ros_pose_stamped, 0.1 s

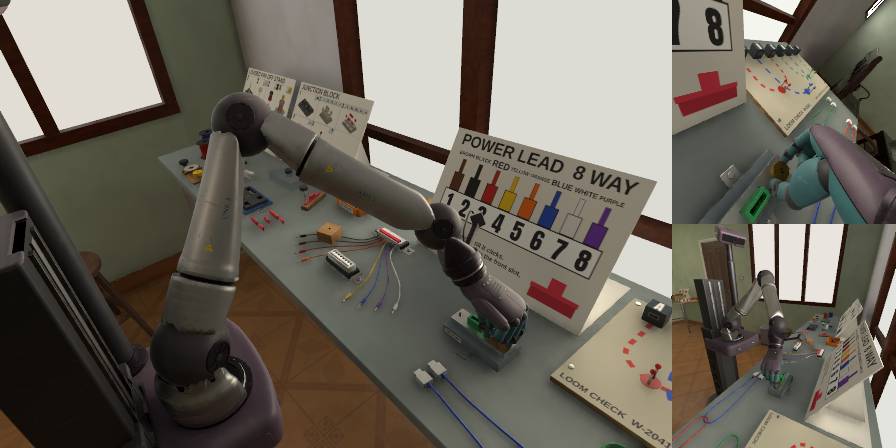R 527 -186 49, 1 2 -100, 35 -94 -1, 11, tips 16 28 124, 15 64 126, 7 45 63, -10 43 56, -22 42 51. Base. Camera 70 -522 650, 38 75 -53, 85 -51 -12
pose: {position: {x: 0.5267, y: -0.1859, z: 0.0495}, orientation: {x: -0.984, y: -0.178, z: -0.005, w: 0.007}}
gripper: {position: 0.0114}
thumb: {thumb_x: 0.0159, thumb_y: 0.0280, thumb_z: 0.1242}
index: {index_x: 0.0152, index_y: 0.0639, index_z: 0.1257}
middle: {middle_x: 0.0069, middle_y: 0.0448, middle_z: 0.0626}
ring: {ring_x: -0.0103, ring_y: 0.0430, ring_z: 0.0563}
little: {little_x: -0.0221, little_y: 0.0417, little_z: 0.0512}
base: {forward: 0.0000, left: 0.0000, turn_left: 0.000}

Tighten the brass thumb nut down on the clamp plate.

pose: {position: {x: 0.5279, y: -0.1839, z: 0.0500}, orientation: {x: -0.988, y: 0.152, z: 0.001, w: -0.002}}
gripper: {position: 0.0000}
thumb: {thumb_x: 0.0174, thumb_y: 0.0397, thumb_z: 0.1211}
index: {index_x: 0.0173, index_y: 0.0525, index_z: 0.1221}
middle: {middle_x: 0.0068, middle_y: 0.0449, middle_z: 0.0627}
ring: {ring_x: -0.0105, ring_y: 0.0424, ring_z: 0.0558}
little: {little_x: -0.0217, little_y: 0.0418, little_z: 0.0513}
base: {forward: -0.0001, left: 0.0000, turn_left: 0.000}
